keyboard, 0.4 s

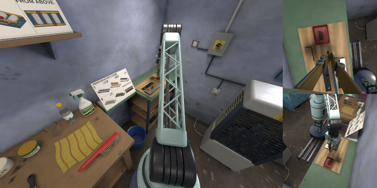R 229 621 1110, -1 100 -1, 54 0 -84, 15. Base. Camera 1600, 0 65 76, 100 0 0

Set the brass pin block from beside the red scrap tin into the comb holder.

> a17 r2 s34 k2 e32 x15
